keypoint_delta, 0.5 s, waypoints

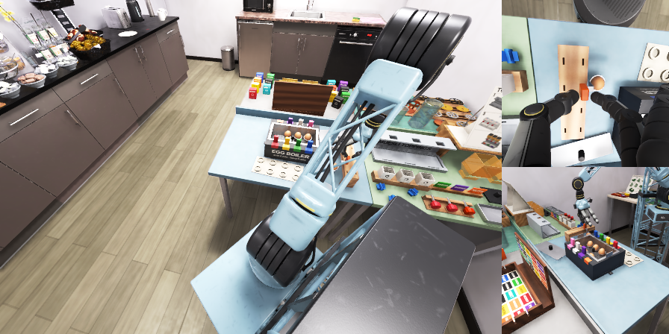R 505 680 642, -13 99 -9, -97 -10 23, 20, tips 0 -24 175, 30 124 158, 0 20 177, -30 121 160. Camera 1584, 0 77 64, 100 0 0

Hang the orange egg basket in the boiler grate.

R501518504504500494496499497t500500501i500499500m500501501r500504496
